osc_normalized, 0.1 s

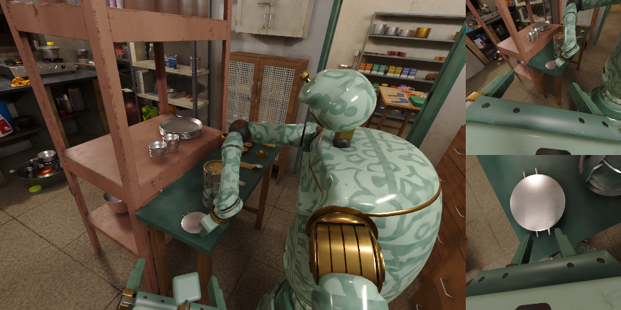R 435 -7 26, 39 -16 -91, -40 -91 -1, 45. L 337 353 339, 45 -80 -39, -87 -31 -38, 110. Base. Camera 212 531 689, 23 -83 -50, -95 -30 6

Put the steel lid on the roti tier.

[0.005, 0.001, -0.019, 0.000, 0.000, 0.000, 0.18, 0.000, 0.000, 0.000, 0.000, 0.000, 0.000, -1.00, 0.000, 0.000, 0.000]
